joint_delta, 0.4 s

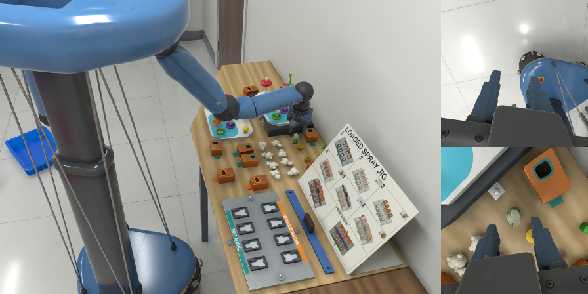R joints 57 29 67 10 -88 -50, 412 -666 878, 22 -3 -98, -12 -99 0, 44. L joints 31 1 104 0 -105 -28, 389 399 860, 0 0 -100, 4 -100 0, 37. Torso joints 736. Base. Camera -948 -574 1894, 75 13 -64, 18 -98 1

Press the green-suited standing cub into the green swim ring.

R515510472538501363500 B500500500
